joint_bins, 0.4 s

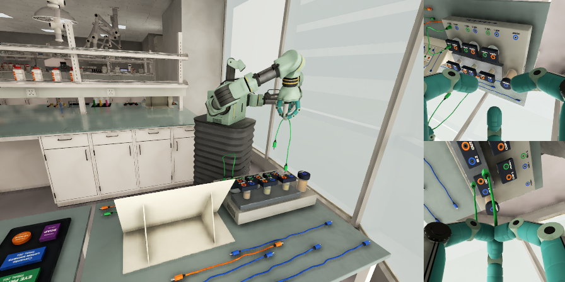R joints 117 53 -85 78 -125 145 62, 491 -350 461, 1 22 -98, -7 97 22, 0, tips 0 -7 134, 6 4 133, -6 4 133. L joints 89 29 -52 113 -109 115 136, 402 25 418, -5 -52 -86, 9 85 -52, 40, tips 0 28 133, 24 -14 133, -24 -14 133. Torso joints 419. Base. Camera 674 -1291 658, -48 81 -33, 85 52 4

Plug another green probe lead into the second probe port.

131 112 163 148 155 126 199 28 128 128 128 128 128 128 128 128 128 127 126 130 130 128 126 133 72 128 128 128 128 128 128 128 128 128 128 128 128 128
